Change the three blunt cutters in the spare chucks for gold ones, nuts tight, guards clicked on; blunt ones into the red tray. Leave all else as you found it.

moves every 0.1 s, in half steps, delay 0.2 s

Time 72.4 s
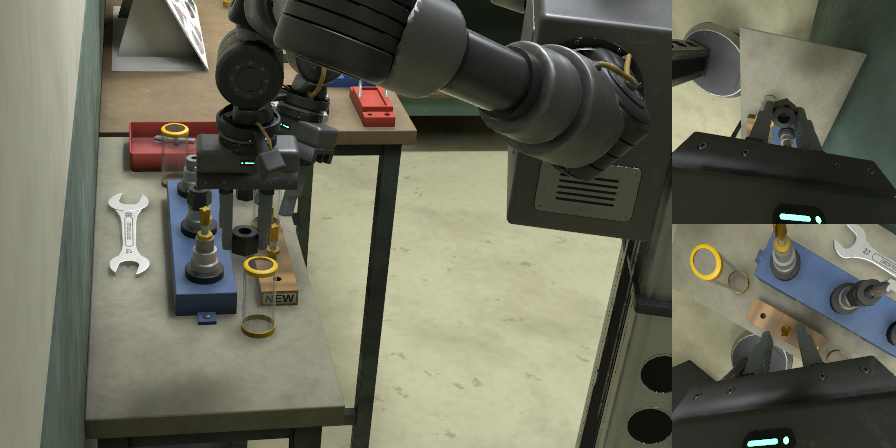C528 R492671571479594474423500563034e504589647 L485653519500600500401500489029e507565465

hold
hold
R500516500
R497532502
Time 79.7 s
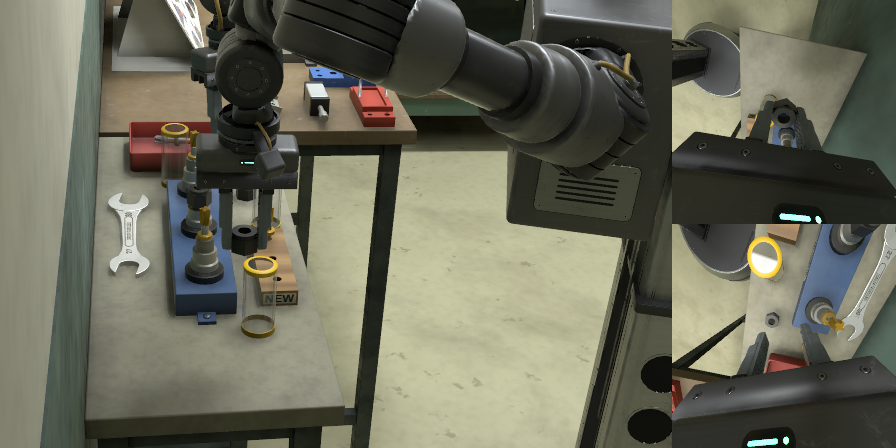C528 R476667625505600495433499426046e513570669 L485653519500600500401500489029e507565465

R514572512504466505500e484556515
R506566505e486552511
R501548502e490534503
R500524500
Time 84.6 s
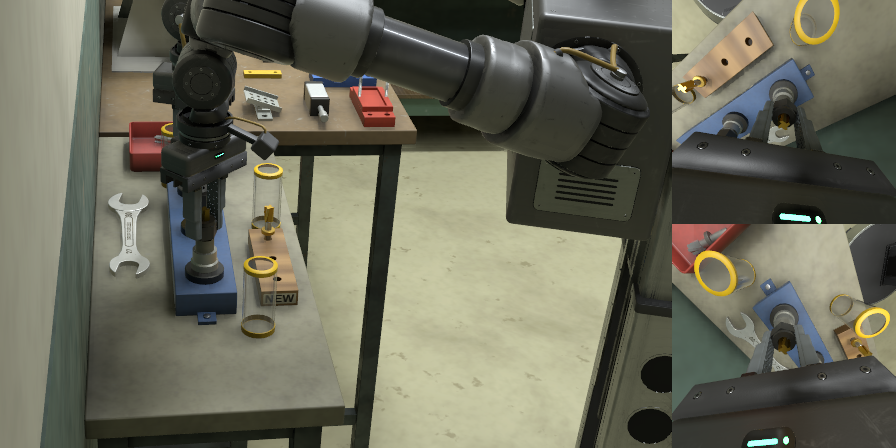C528 R460671613500600500599500483029e507574648 L470671554501600500440500420029e487576501

R506500498 L506500495
R504500502 L503500500
R499498506 L499502506
R497500502 L497502502
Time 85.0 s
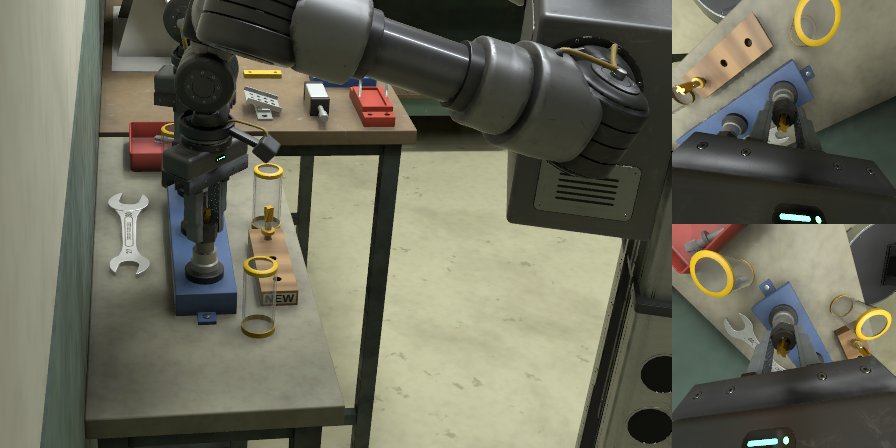C528 R461671613500600500599500483029e507574648 L470671554500600500440500420029e487576500

R498500497 L499502496
R499502496
R502502499 L502502499
R501506502 L502508499
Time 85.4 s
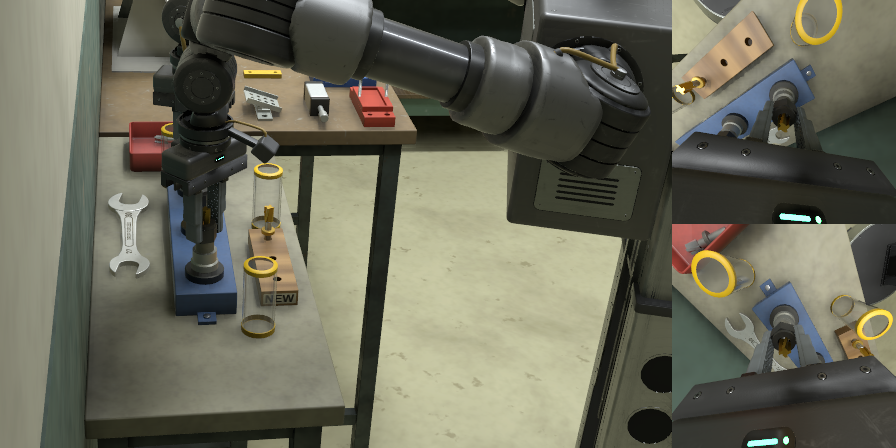C528 R460671613500600500599500483029e507575647 L470671554501600500440501420029e487577500

R501510502 L500510500
L500508500
hold
hold
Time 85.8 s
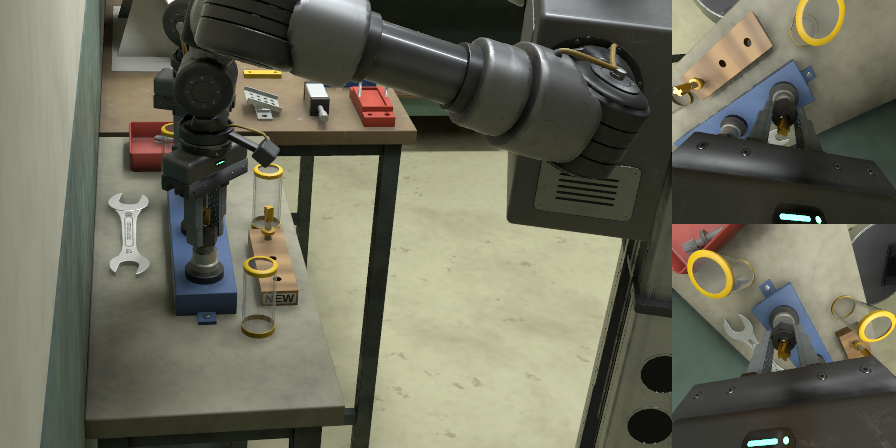C528 R461673613500600500599500483029e507576648 L470673554500600500440500420029e487578500

R500500500500548500500 L499500498501548502500e505484506
R500500500500598500500 L499500498501596502500
R500500500500618500500 L499500498498618501500
R501500502500618500500 L497500500500620500500
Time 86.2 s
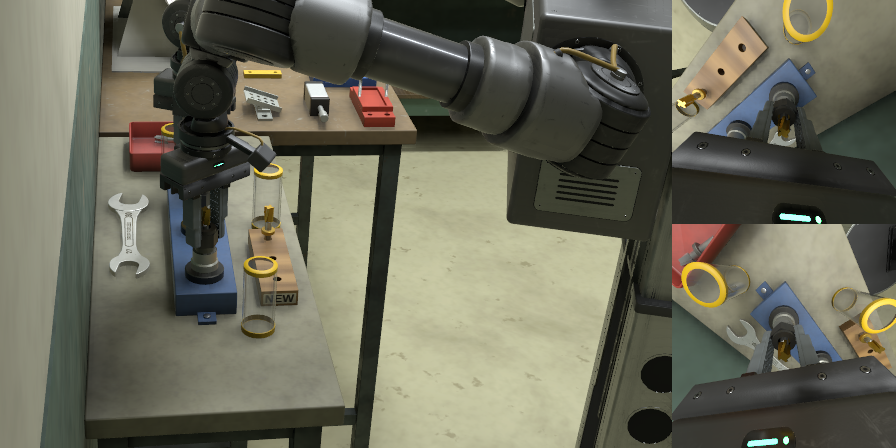C528 R460673613500600500581500442029e506578649 L470673554500600500411500453029e487576501

R501500502500618500500 L497500500501620502500e506480511
R500500503500620500500 L497500500501620502500
R500500503500620500500e495518504 L497500500501620502500
R500500503500620500500e500508503 L497500500501620502500e501498502
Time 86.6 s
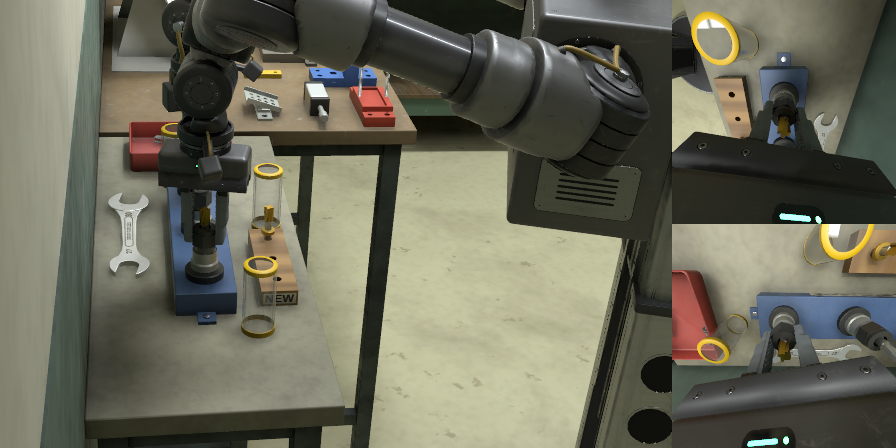C528 R460673613500600500508500400029e505584652 L470673554500600500408500538029e488572503

R500500503500620500500e501500504 L497500500501620502500
R500500503500620500500e500496500 L497500500501620502500e501498502
R500500503500620500500e500498500 L497500500500620500500e499504498
R502500503500622500500e500502503 L497500502500620500500
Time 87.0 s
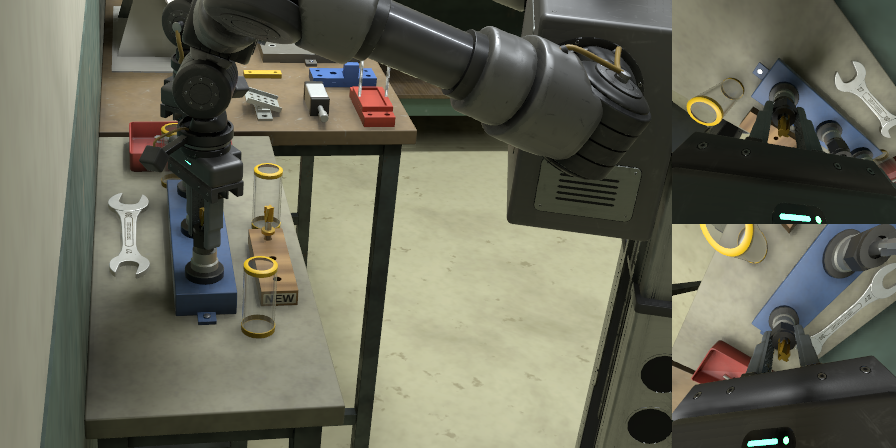C528 R460673613500600500437500423029e505585653 L470673554500600500460500592029e489571505

R502500503500622500500e501496502 L497500502501620502500e499504498
R502500503500618500500 L498500501501620502500
R502500503500618500500e500502503 L498498501500620500500
R502498503500620500500e500494500 L498498501500620500500e499502498
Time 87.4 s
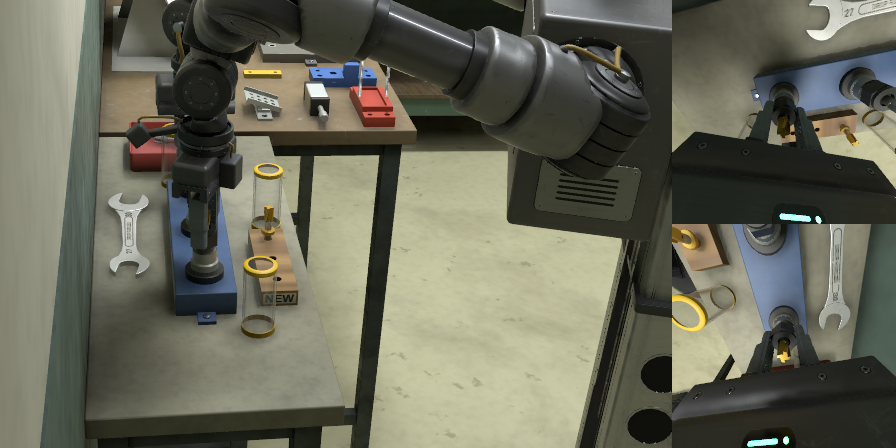C528 R461673613500600500400500500029e505586653 L470673554500600500545500589029e489571505

R502498503500620500500e501496502 L498498501500618500500
R502498503500620500500e501496502 L498498501500618500500
R502498503500620500500e502494499 L498498501500620500500e499504496
R502498503500612500500e501500504 L498498501500614500500
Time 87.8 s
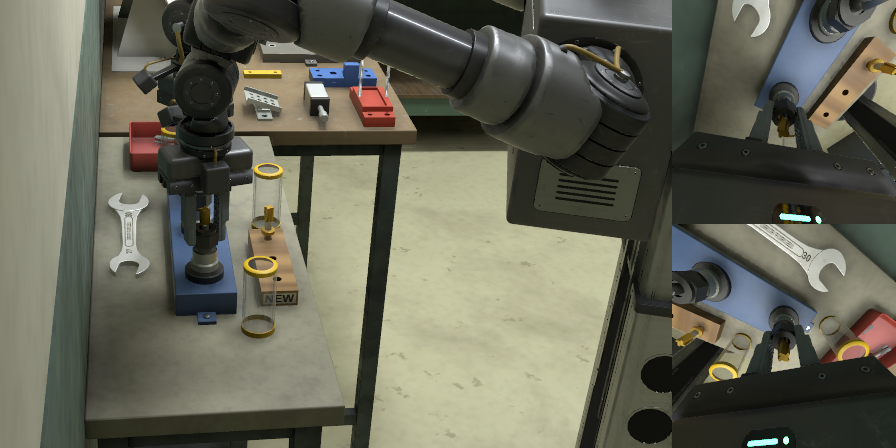C528 R461673613500600500445500584029e505585653 L470673554500600500599500511029e489570505

R502498503500570500500 L498498501500572500500
R502498503500526500500
R502498503500504500500
L498498501500500500500
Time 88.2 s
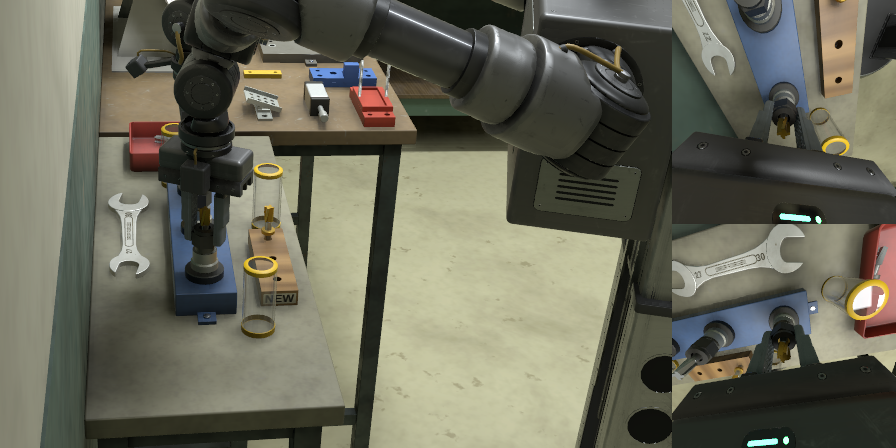C528 R461673613500600500484500599029e504586653 L470673554500600500595500469029e489570505

hold
R502498503500500500513 L498498501500498500513
hold
hold
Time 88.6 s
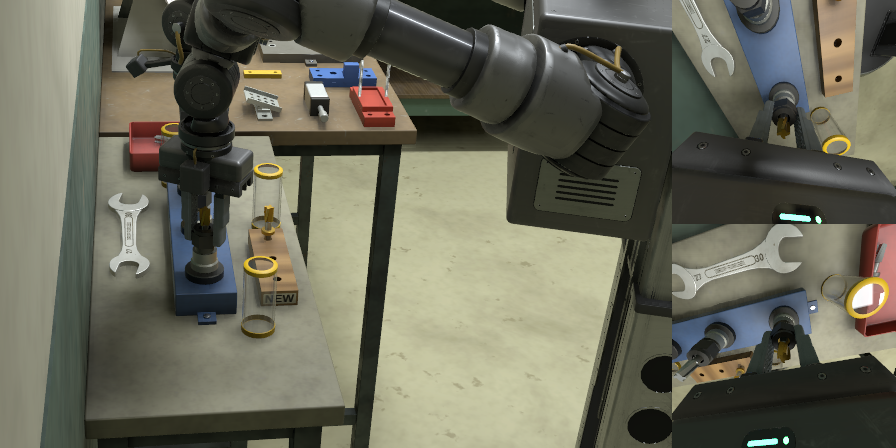C528 R461673614500600500485500599033e504586653 L470673554500600500595500468029e489570505

hold
R500500497500490500500 L500500500500492500500
R500500497500450500500 L502500499500450500500
R499500498500404500500e504476489 L502500499500406500500
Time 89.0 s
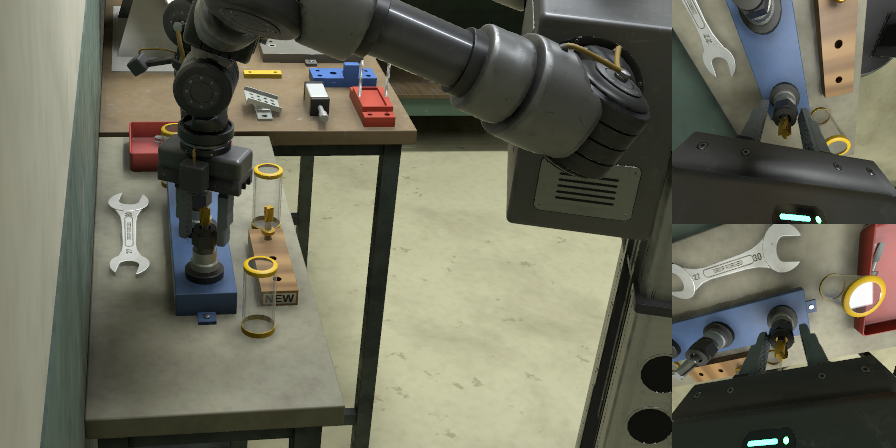C528 R461673614500600500483500599042e505586653 L470673555500600500596500471042e489570505

R500500500500382500500 L500500497500382500500
R500498500500378500500 L499498498500378500500
R500500500500378500500e508470484 L500500500500378500500
R500500500500378500500 L500500500500378500500
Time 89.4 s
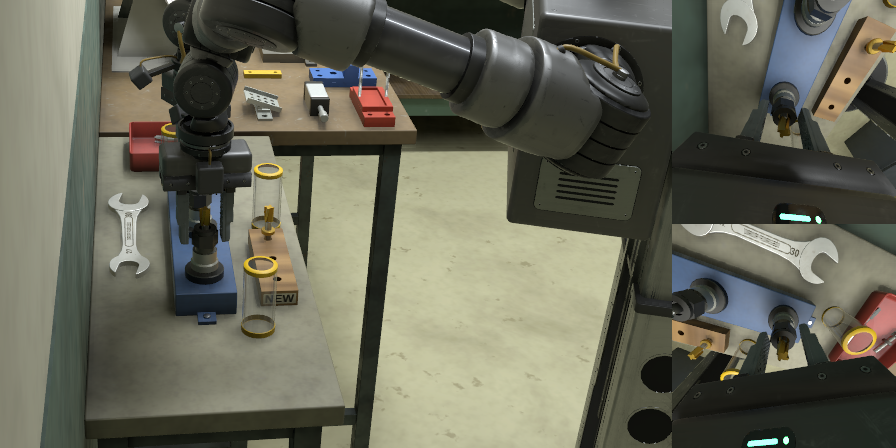C528 R461673614500600500419500558042e506581651 L470673554500600500589500546042e487575502

R500498500500380500500e506482491 L502500499500380500500e497516492
R502498499500378500500e502494499 L500500500500378500500
R500500500500378500500e500500500 L501500502500378500500
R500500500500378500500e500500500 L501500502498378501500
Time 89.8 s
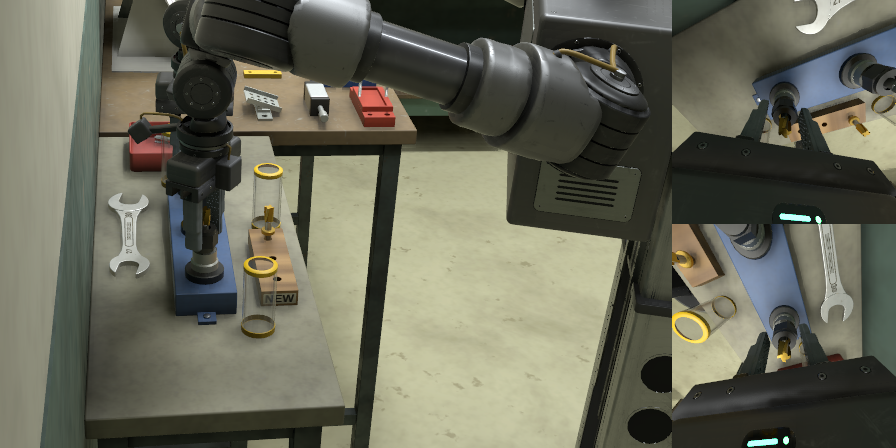C528 R461673613500600500404500473042e507577649 L470673554500600500520500598042e487578500

R500500500500378500500e500500500 L500500500498378501500
R500500500500378500500e501500502 L500500500500378500500e500500500
R500500500500378500500e500502503 L502500499500378500500e502496499
R500498500500378500500e500500500 L501498502500378500500
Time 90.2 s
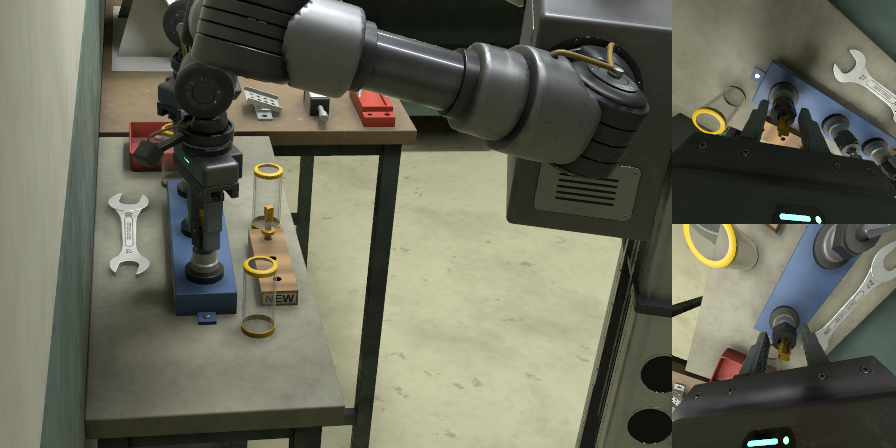C528 R461673614500600500460500408042e507577649 L470673554500600500436500577042e486581500

R501498502500378500500e501496502 L501500502500378500500e500500500
R500500500500378500500e501498502 L500500500500378500500e501494502
R500500500500378500500e501500502 L500498500500378500500
R500500500500382500500e500500503 L502500499500382500500e502502499
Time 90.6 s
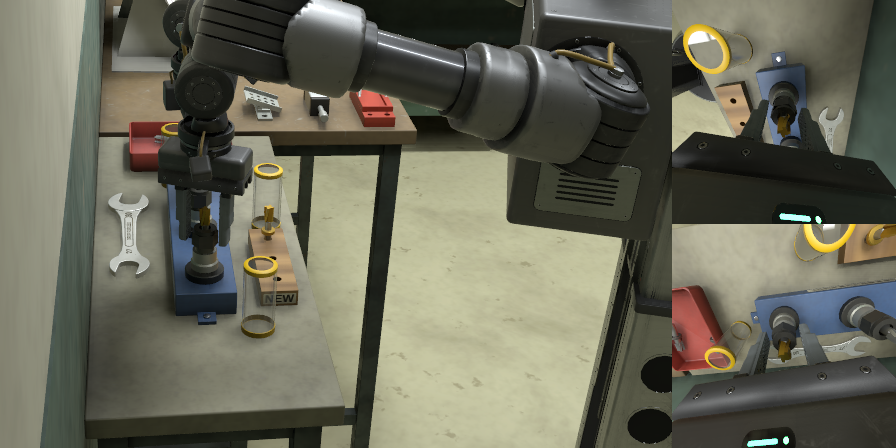C528 R461673614500600500547500411042e507576649 L470673554500600500400500499042e486580500

R500500500500410500500 L500500500500410500500e501492502
R500500500500442500460e501498502 L500498500500442500460
R500500500500470500460 L500500500500470500460
R500500500500490500460 L500500500500490500460
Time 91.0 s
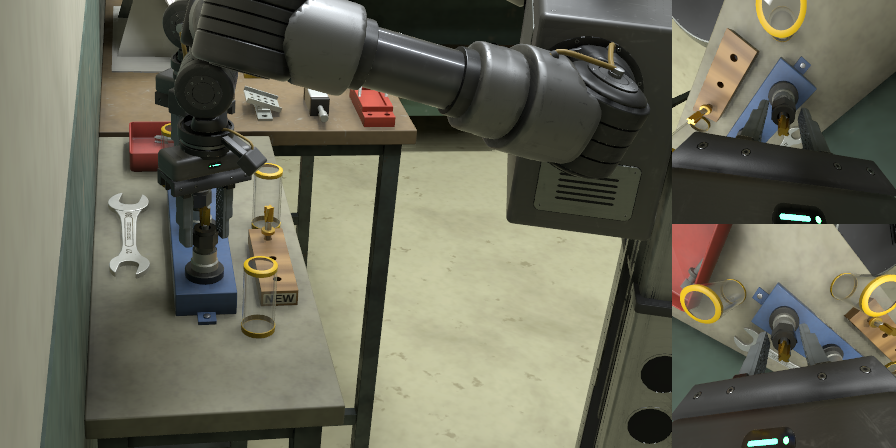C528 R461673614500600500592500460042e507576648 L470673554500600500423500437042e486580500

L500500500
R500500500498500501470 L500500500500500500470
hold
R500500500500508500500 L500500500500508500500
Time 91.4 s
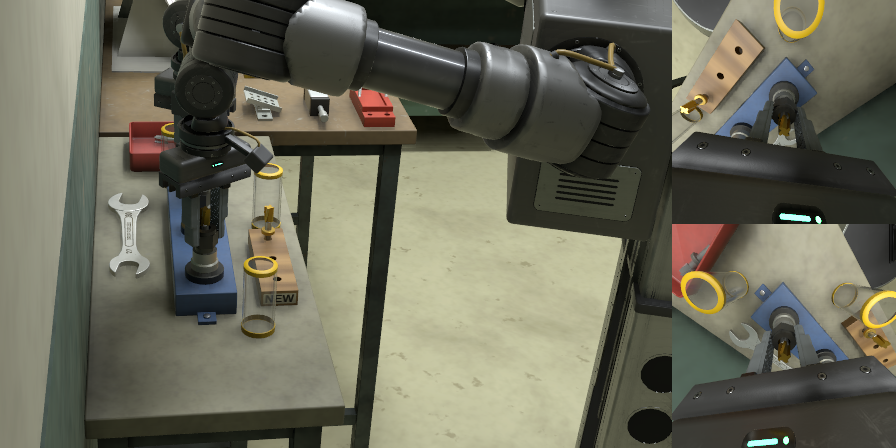C528 R461673614500600500593500464029e507576649 L470673554500600500426500433029e486581500

R500500500500546500500 L500500500500546500500e502488503
R500500500500588500500 L500500500500588500500
R500500500500610500500 L500500500500610500500
R500500500500614500500 L499500498500614500500e505482506
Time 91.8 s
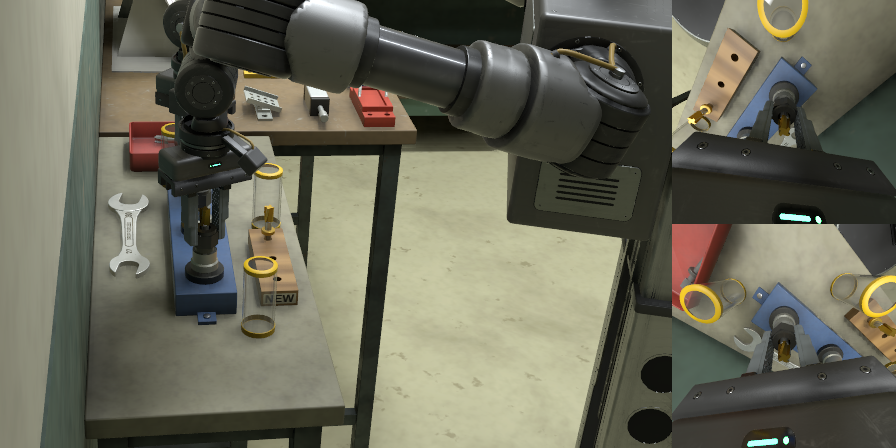C528 R461673614500600500570500428029e506579650 L470673554500600500405500470029e486579501

R500500500500614500500 L499500498500614500500
R500500500500616500500 L499500498500614500500
R500500500500614500500e498514507 L499500498500614500500e506480508
R498500501500614500500e500504503 L499500498500616500500
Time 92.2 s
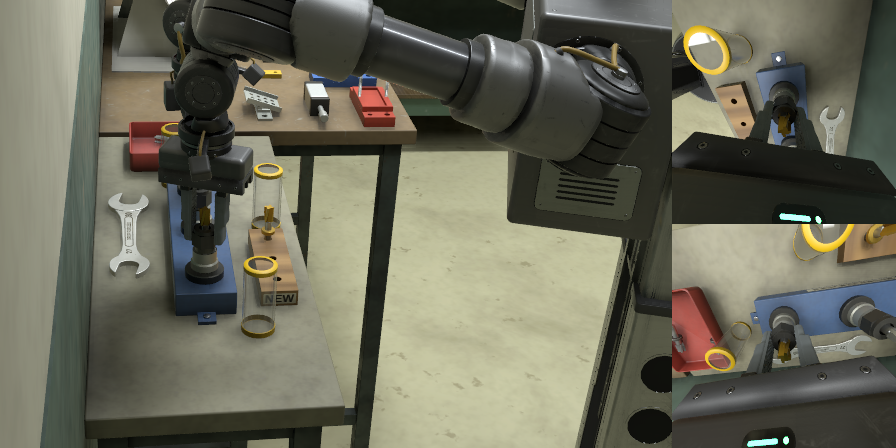C528 R461673613500600500493500400029e505584652 L470673554500600500414500551029e487576502

R498500501500614500500e500498497 L499500498500614500500
R500500503500616500500e501498502 L499500498500614500500
R500500503500614500500e501502504 L497500500500614500500e502494503
R500500503500614500500e501500504 L497500500500614500500
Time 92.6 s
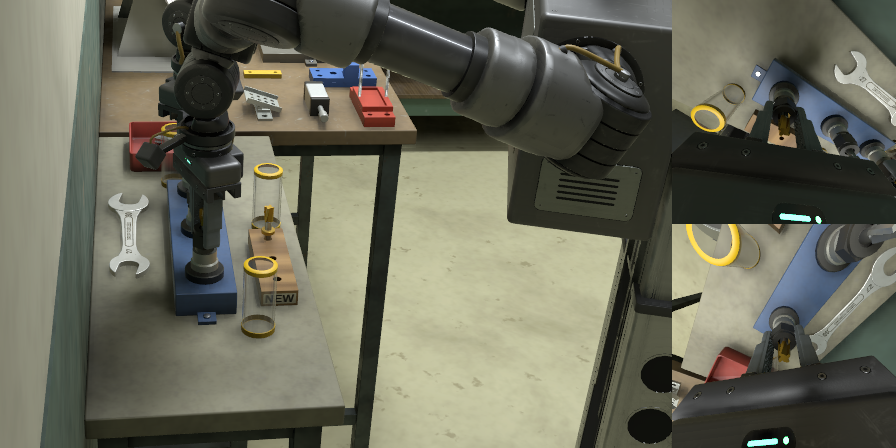C528 R461673613500600500428500430029e505585652 L470673554500600500470500596029e489571504

R500500503500614500500e501496502 L497500500500614500500e501496504
R500500503500614500500e500498503 L497500500500614500500e499504498
R500500503500614500500e501496502 L497500500500614500500
R502500503500614500500e501500504 L498500501500614500500e501498502
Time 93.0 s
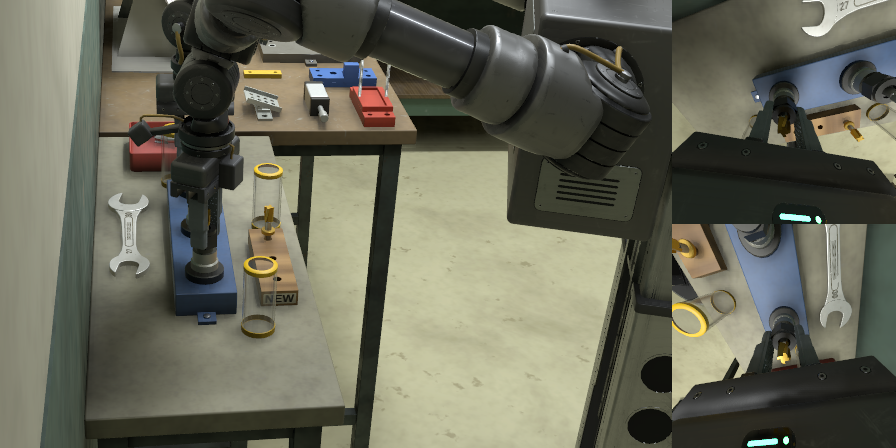C528 R460673613500600500400500507029e505585652 L470673554500600500552500586029e489571504

R502500503500614500500e501502504 L498500501500614500500e498508497
R502500503500616500500e500498500 L498500501500614500500
R502500503500614500500e500498500 L498500501500614500500
R502500503500606500500e501498502 L498500501500606500500e498506497
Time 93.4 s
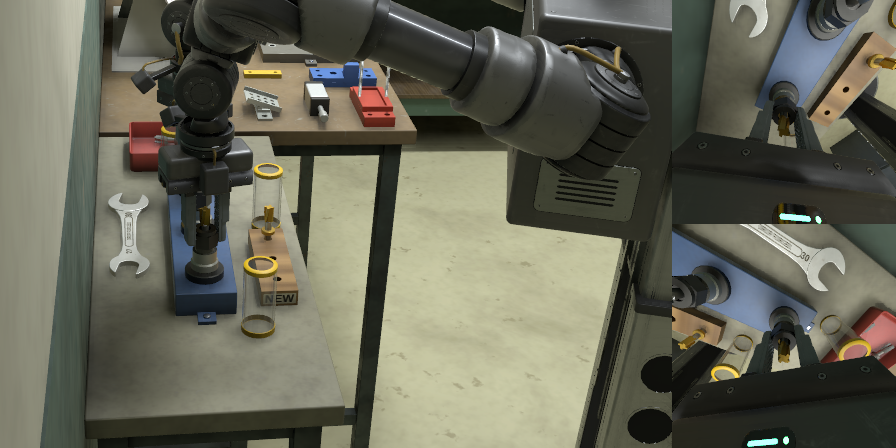C528 R460673613500600500439500579029e505585652 L470673554500600500598500519029e489571504

R504500502500568500500 L498500501500568500500
hold
L498500501500504500500
hold
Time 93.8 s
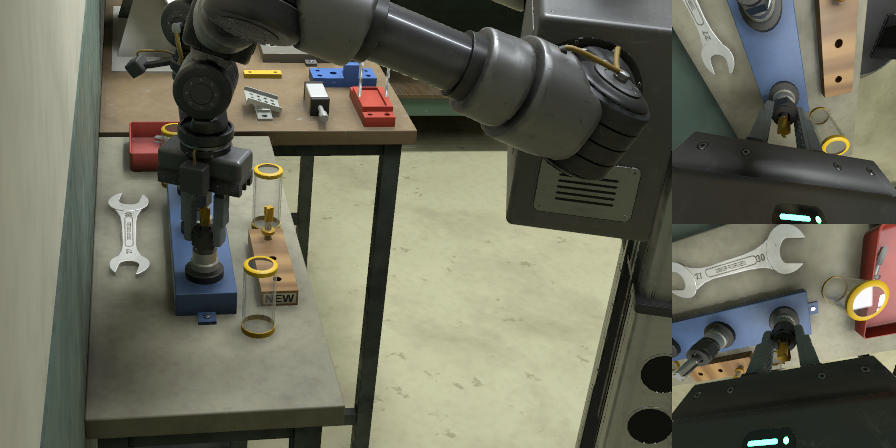C528 R460673613500600500485500599029e505585653 L470673554500600500595500469029e489571504

hold
R504500502500500500513 L498500501500498500513
hold
R503500500500498500500
hold
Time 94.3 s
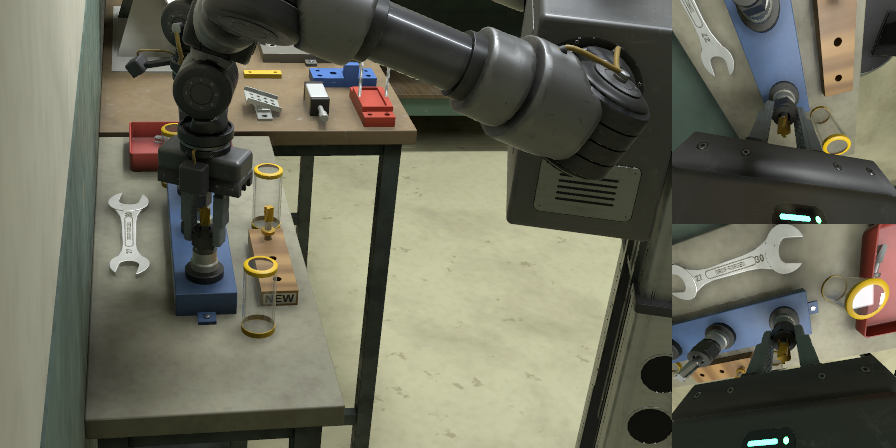C528 R460673614500600500486500599037e505585653 L470673554500600500595500469040e488572504

R500500500500490500500 L502500499500492500500
R500500500500450500500 L502500499500450500500
R500500500500406500500e504476489 L500500500500406500500
R500498500500384500500 L500500500500384500500
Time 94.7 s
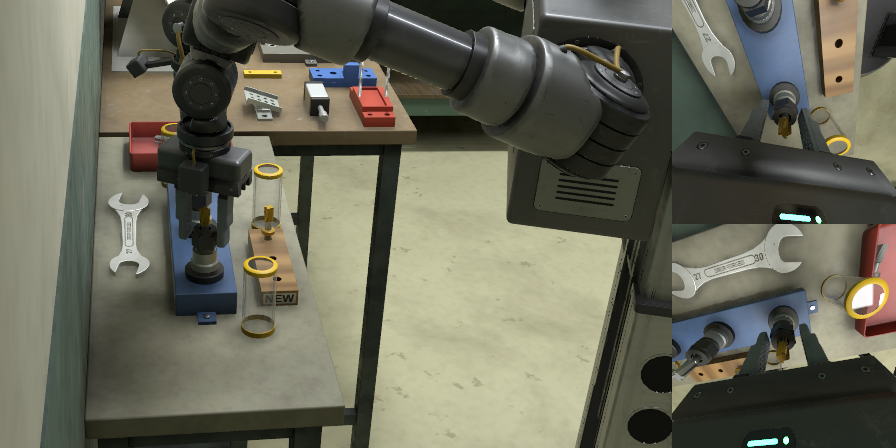C528 R461673614500600500470500596042e505585653 L470673554500600500599500483042e488572504

R502498499500378500500 L500500500500378500500
R502500499500378500500 L500500500498378501500
R500500500500378500500 L501500502498378501500
R498498501500380500500 L501500502500380500500e497514492
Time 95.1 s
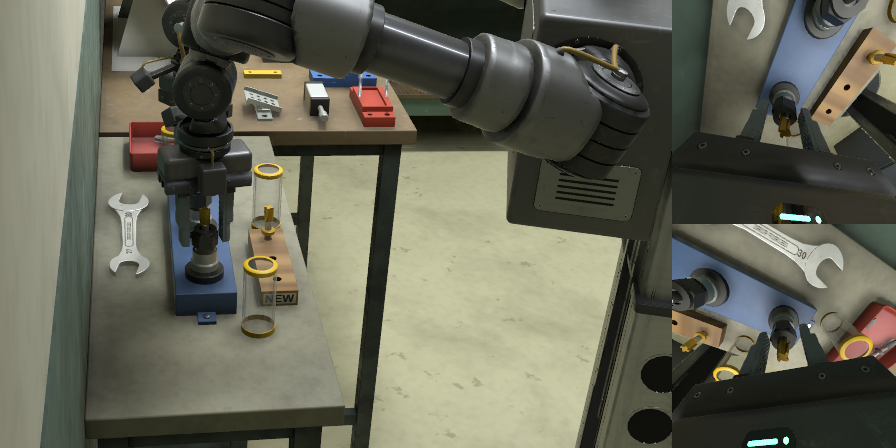C528 R461673613500600500413500549042e506579650 L470673554500600500583500556042e487577501

R500500500500378500500e503492498 L500500500500378500500
R502498499498378501500e499502506 L502500499500378500500
R501500502500380500500e499504506 L500500500500380500500
R498500501501378502500e500502500 L501500502500380500500e500500500
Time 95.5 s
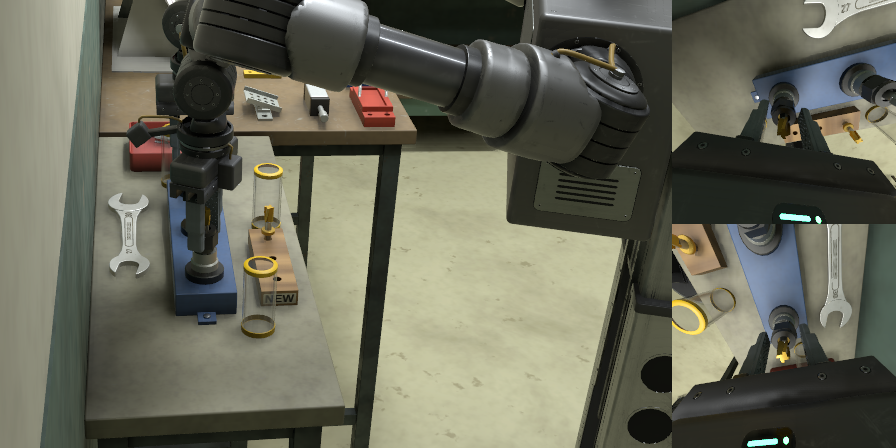C528 R461673613500600500407500462042e507577649 L470673554500600500508500600042e486580500

R500500500501378502500 L500500500500378500500
R502500499500380500500e500498500 L500498500500378500500e499504498
R502498499500380500500e498506504 L502500499500378500500e501494504
R500500500500378500500e500502503 L500500500500378500500
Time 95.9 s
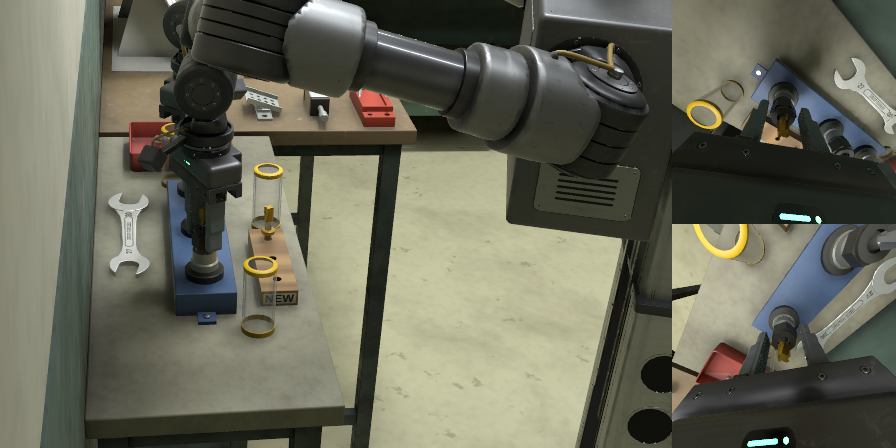C528 R461673614500600500471500404042e507576648 L470673554500600500428500570042e486582499

R500500503500378500500e500500500 L501500502500378500500
R500500500500378500500e500498500 L500500500500378500500e501498502
R500500500500384500500e500502500 L500498500500384500500e502490506
R500498500500410500500 L500498500500410500500
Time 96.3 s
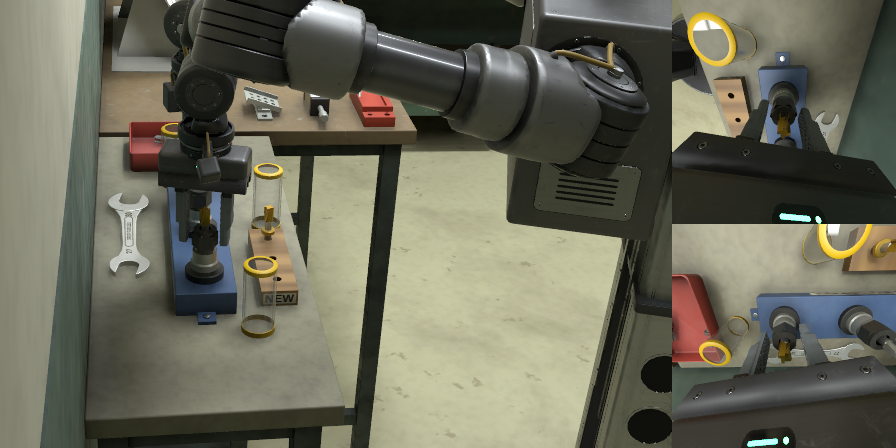C528 R461673614500600500556500417042e507577649 L470673554500600500401500487042e486581499

R500500500500440500460e500500500 L503500500500440500460
R500500500500470500460 L500500500500470500460
R500500500500490500460 L500500500500490500460
R500500500500498500470 L500500500500500500463
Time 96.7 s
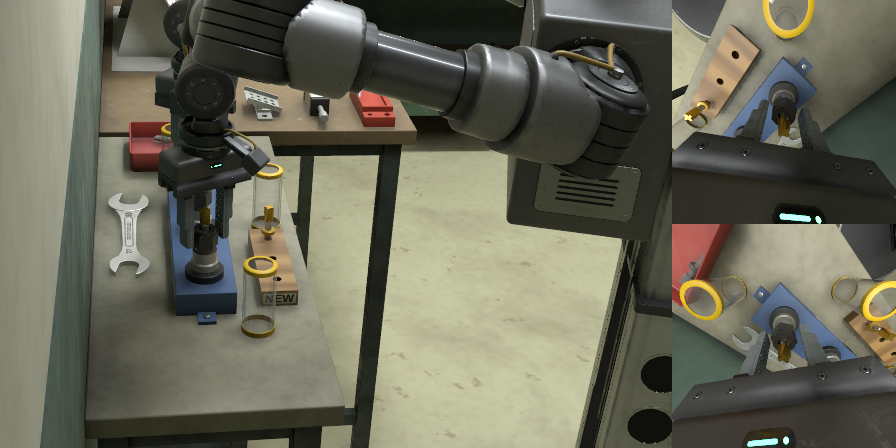C528 R461673614500600500593500462034e507576649 L470673554500600500424500435042e486582500

hold
hold
R500500500500508500500 L500500500500508500500
R500500500500548500500 L500500500500546500500
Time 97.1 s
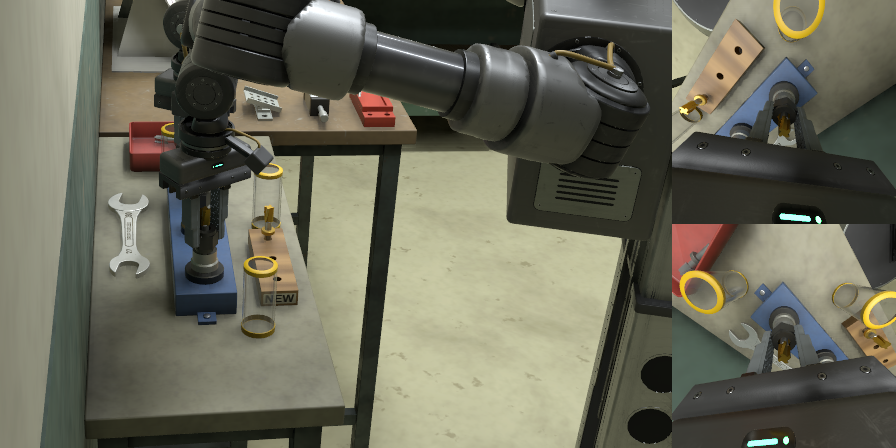C528 R461673614500600500593500464029e507576648 L470673554500600500425500433029e486582499

R500500500500590500500 L500500500500588500500e504484505
R500500500500610500500 L500500500500610500500
R500500500500614500500 L500500500500614500500
R500500500500616500500 L499500498500616500500e506478511
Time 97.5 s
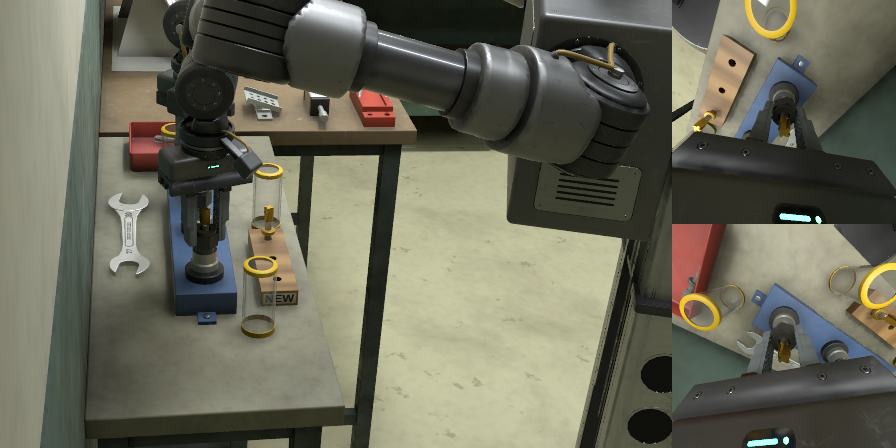C528 R461673614500600500562500422029e506580650 L470673554500600500402500480029e486579500

R500500500500614500500 L499500498500614500500
R500500500500612500500e498514507 L499500498500614500500
R500500500500614500500e500504503 L499500498500614500500
R500500500500616500500e501502504 L499500498500614500500
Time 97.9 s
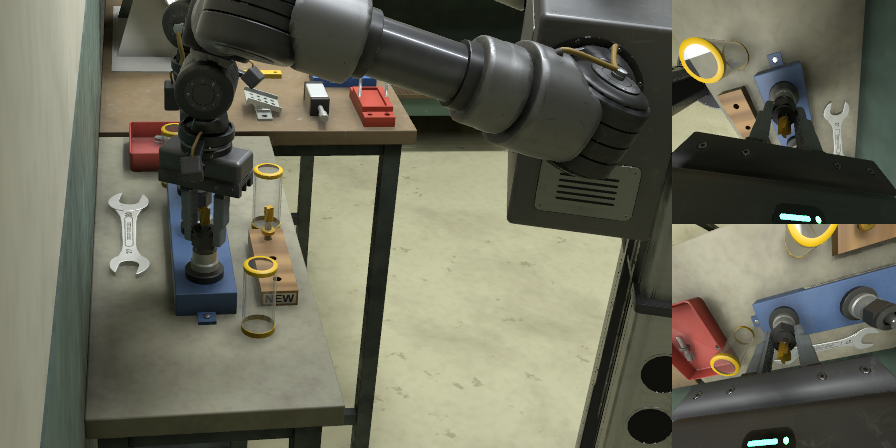C528 R461673613500600500494500400029e505585652 L470673554500600500414500551029e487575502

R500500503500614500500e501496502 L499500498500614500500
R500500503500614500500e501496502 L499500498498614501500
R500500503500614500500e501500504 L499500498500614500500
R500500503500614500500e500500503 L497500500500614500500e500502500
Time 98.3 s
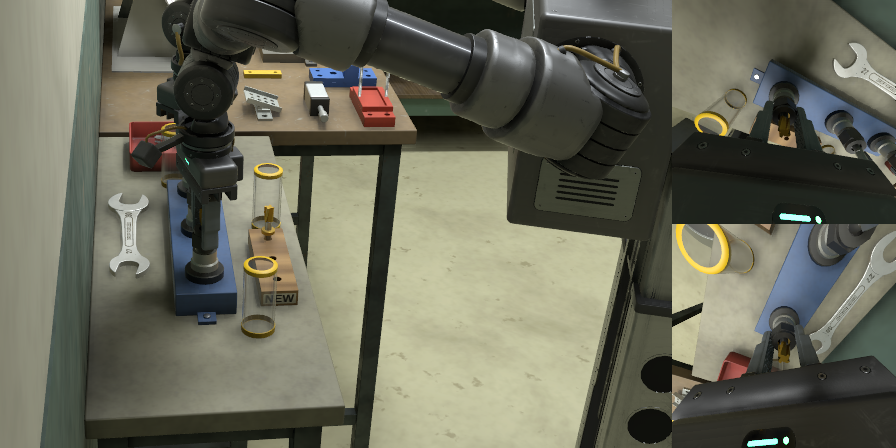C528 R461673613500600500422500438029e505585652 L470673554500600500481500598029e488572504

R501500502500614500500e501500504 L497500500500614500500
R501500502500614500500e501500504 L497500500500614500500
R501500502500614500500e501498502 L498500501501612502500e499504496
R501500502500614500500e500500500 L498500501501614502500
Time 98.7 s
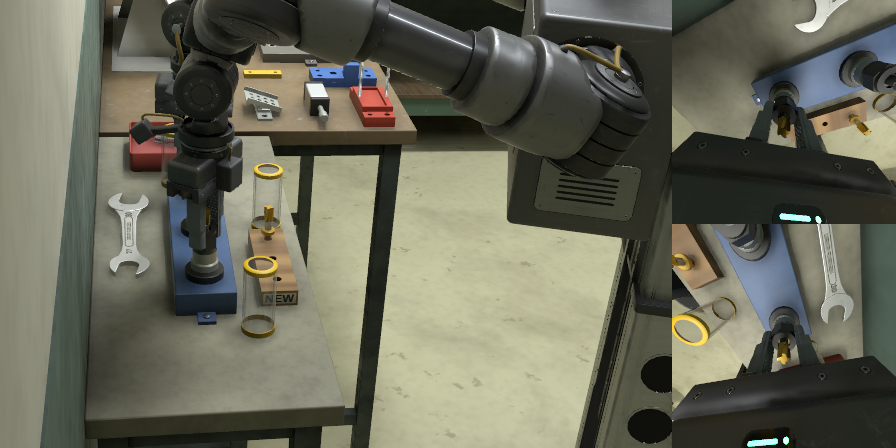C528 R460673613500600500404500527029e505585652 L470673554501600500568500573029e489570505

R501500502500612500500e501500504 L498500501500614500500e498506497
R502500503500614500500e500502503 L498500501500614500500
R502500503500606500500e500500503 L498500501500606500500e500498500
R502500503500568500500 L498500501500568500500
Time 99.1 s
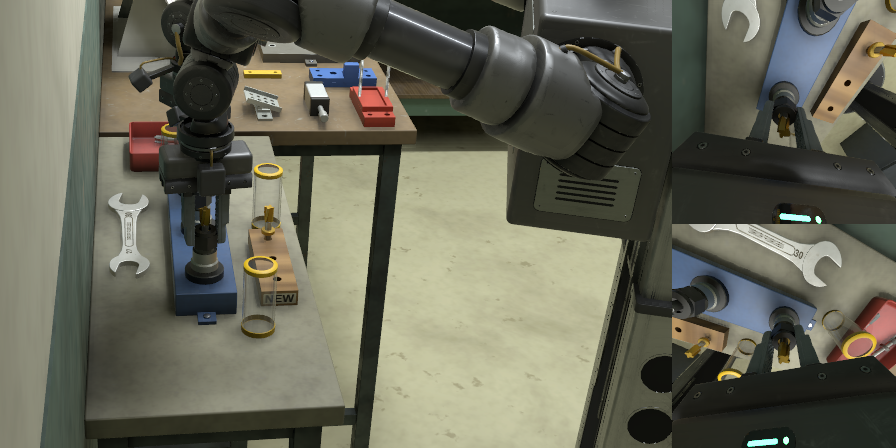C528 R460673613500600500446500584029e505586653 L470673554500600500600500509029e489571505

R503500500500526500500 L500500500500524500500
hold
hold
R503500500500498500513 L500500500500500500513
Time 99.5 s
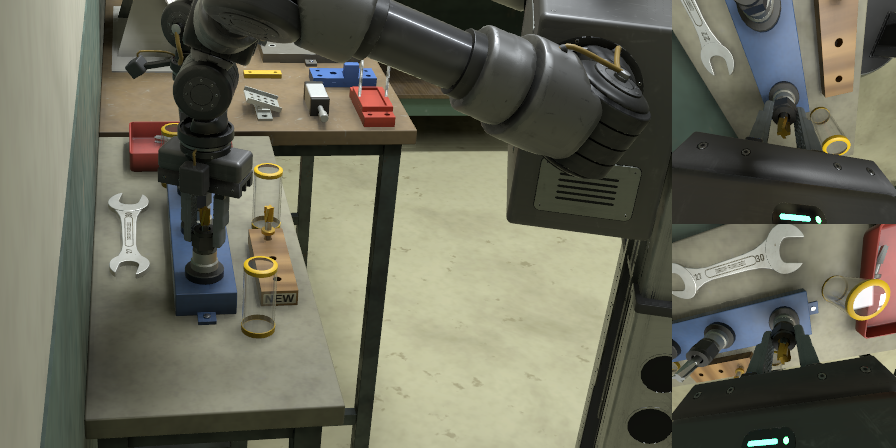C528 R460673613500600500485500599029e504586653 L470673554500600500595500469029e489571505

hold
hold
hold
R500498500500492500500 L500500500500492500500
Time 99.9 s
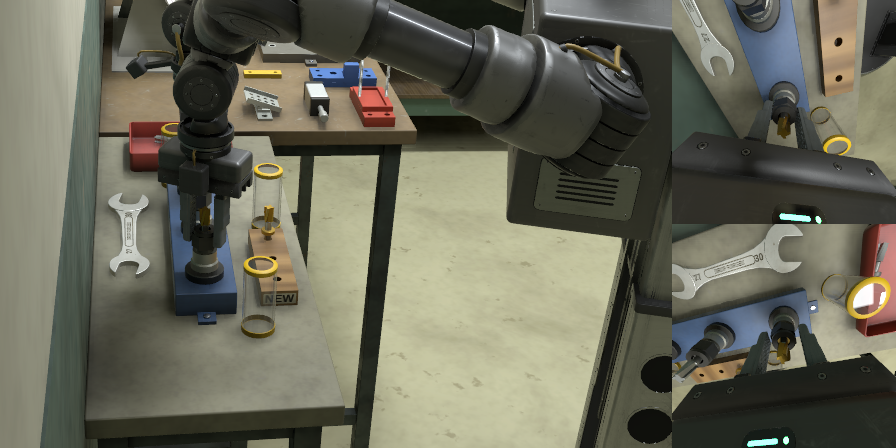C528 R461673614500600500485500599042e505586653 L470673554500600500595500469042e489571505

R500498500500450500500 L501500502500450500500
R500500500500404500500e506474491 L501500502501406502500
R500500500500382500500 L500500500500382500500
R500498500500378500500 L499500498500378500500
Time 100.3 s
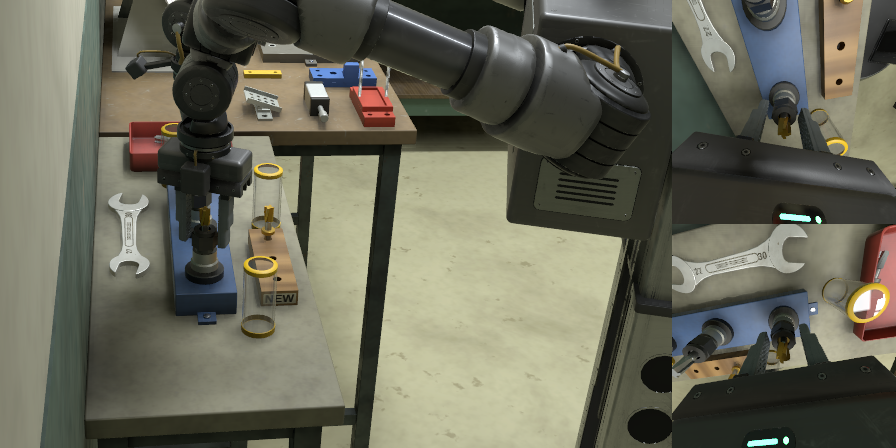C528 R461673614500600500462500592042e505583652 L470673554500600500600500492042e488573503

R502500499500378500500 L500500500500378500500e497514492
R500500500500378500500 L501500502500378500500
R501498502500380500500e504482489 L501498502500378500500
R501498502500378500500e502492499 L500498500500378500500
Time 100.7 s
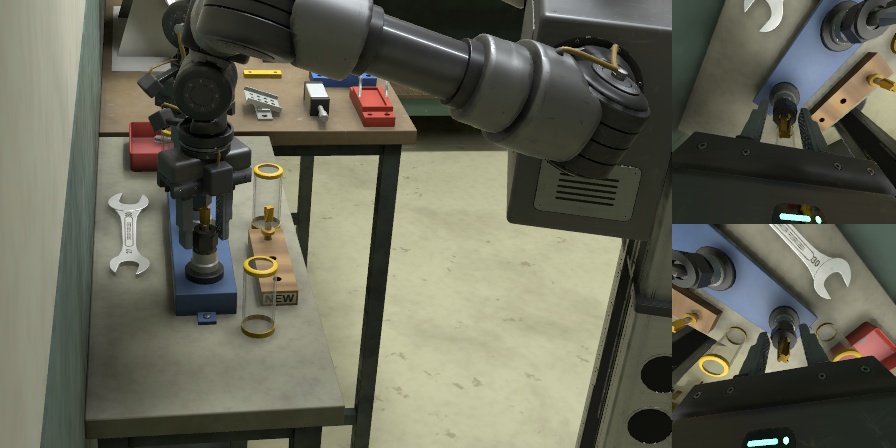C528 R461674613500600500404500528042e506578649 L470673554500600500569500572042e487577501

R500500500500378500500e500500500 L499500498500380500500
R500502500500380500500e500502500 L500502500500380500500
R500500500500380500500e501500502 L500500500500378500500
R500498500498378501500e501498502 L503500500500378500500e498502501
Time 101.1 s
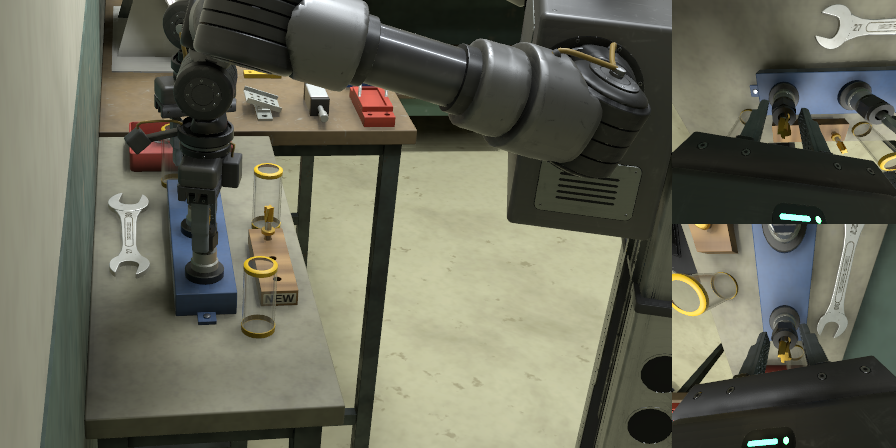C528 R461673614500600500418500443042e506577649 L470673554500600500487500599042e486581500

R500498500498378501500e501498502 L503500500499378498500e501494504
R500500500501378502500e500500500 L501498502499378498500
R500500500501380502500e500502500 L500500500500380500500e498502501
R500500500500378500500e500498500 L499500498500380500500e501496502
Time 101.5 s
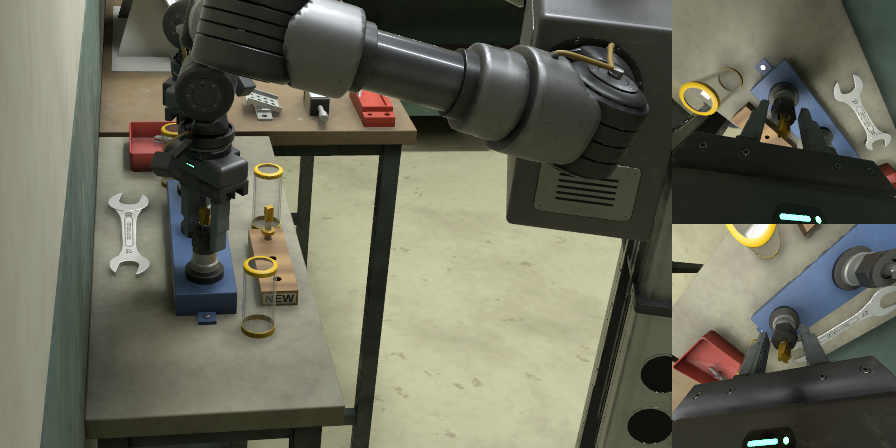C528 R461673614500600500493500400042e507577649 L470673554500600500414500551042e486581500

R500500500500378500500e500498500 L499500498500378500500
R500498500500382500500e498504501 L501498502500382500500
R502500499500410500500 L501500502500408500500e501496502
R500500500500442500460 L500500500500440500460e504484505
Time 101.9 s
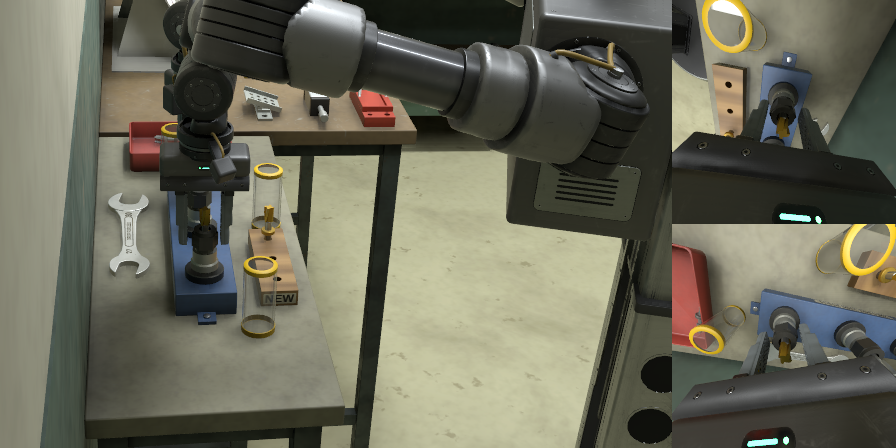C528 R461673614500600500573500432042e507577649 L470673554500600500406500466042e486582499

R500500500500470500460 L500498500500470500460
R500500500500490500460 L502500499500490500460
R501500502500500500465 L502500499500500500463
hold
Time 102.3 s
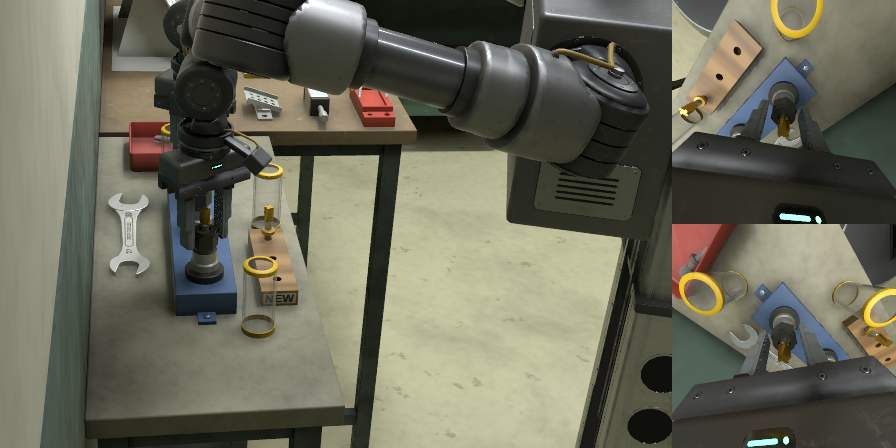C528 R461673614500600500593500464030e507576648 L470673554500600500426500433030e486580500

hold
R500500500500508500500 L500500500500508500500
R500500500500546500500 L500500500500546500500
R500500500500588500500 L500502500500590500500
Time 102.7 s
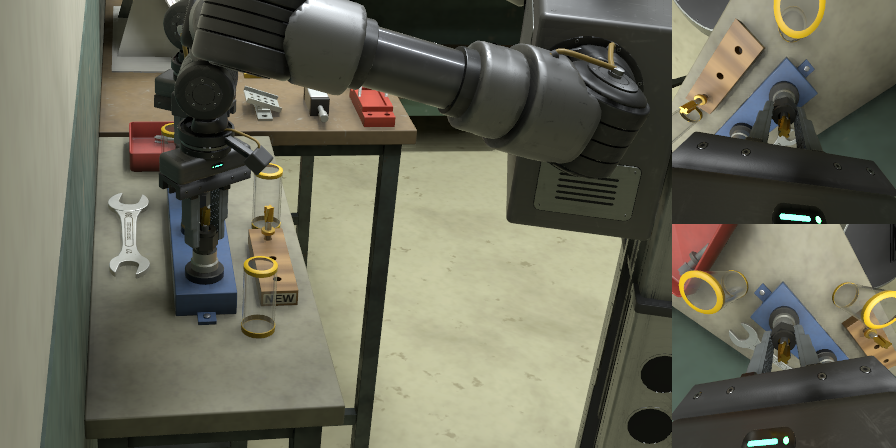C528 R461673614500600500593500464029e507576648 L470673554500600500425500433029e486580500

R500500500500612500500 L500502500500612500500e505482506
R500500500500614500500 L499502498500614500500
R500500500500612500500 L499502498500612500500
R500500500500614500500 L499502498500614500500e504482509
